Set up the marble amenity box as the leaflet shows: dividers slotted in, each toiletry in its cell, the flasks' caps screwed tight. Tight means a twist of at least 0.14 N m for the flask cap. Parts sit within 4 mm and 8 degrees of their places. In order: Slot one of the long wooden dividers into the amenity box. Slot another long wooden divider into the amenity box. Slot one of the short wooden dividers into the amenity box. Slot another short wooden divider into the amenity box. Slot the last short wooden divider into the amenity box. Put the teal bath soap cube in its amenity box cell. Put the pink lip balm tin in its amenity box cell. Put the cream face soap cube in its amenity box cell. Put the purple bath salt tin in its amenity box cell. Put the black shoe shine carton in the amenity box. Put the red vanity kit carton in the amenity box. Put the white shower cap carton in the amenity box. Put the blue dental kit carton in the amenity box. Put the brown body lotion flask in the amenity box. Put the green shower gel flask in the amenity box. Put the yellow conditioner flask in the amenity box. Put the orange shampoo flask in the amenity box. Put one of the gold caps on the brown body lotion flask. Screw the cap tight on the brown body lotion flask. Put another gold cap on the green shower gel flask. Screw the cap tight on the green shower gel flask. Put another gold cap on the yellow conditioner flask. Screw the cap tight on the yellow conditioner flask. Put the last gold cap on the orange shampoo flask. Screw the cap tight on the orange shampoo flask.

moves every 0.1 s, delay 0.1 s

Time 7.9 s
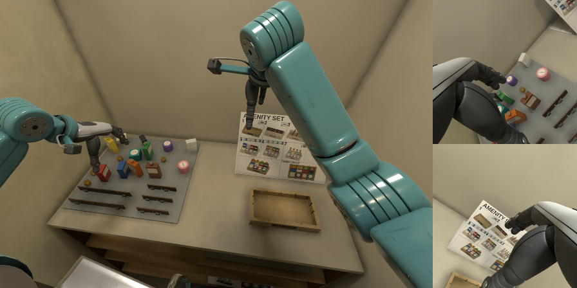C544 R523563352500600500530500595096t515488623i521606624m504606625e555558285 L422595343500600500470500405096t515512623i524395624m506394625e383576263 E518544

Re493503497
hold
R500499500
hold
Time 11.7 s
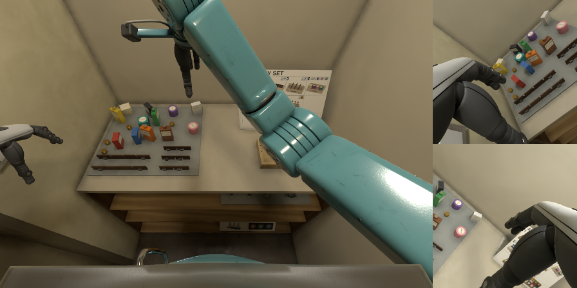C552 R484561355500600500499500600096t515488623i521606624m504606625e534557301 L391593316500600500501500400096t515512623i524395624m506394625e378574227 E500552

R513508500e519505505 L499508489500499500500t500492501i500511501m500508500
R524517501e534510507 L499514482500494500500t500488501i500514500m500512500
R534525501500501500500e547512507 L498519478500489500500t500487501i500512500m500512500
R542531501500502500500e556513504 L498521476500485500500i500512500m500512500
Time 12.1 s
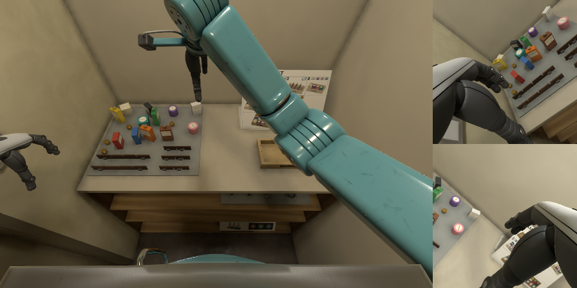C552 R493567356500600501499499600096t515488623i521606624m504606625e547561304 L390599309500600500509500400078t515501626i524410625m506406625e383579219 E500552

R544533501500503500500e558511500 L498520477500483500500i500513500m500512500
R545535501499504500500e554512495 L497520477500481500500t500497498i500512500m500512500
R545535500499504500500e547516489 L497521477499481500500t500492499i500512500m500512500
R544535499499505500500 L497521478499481501500t500490500i500512500m500512500
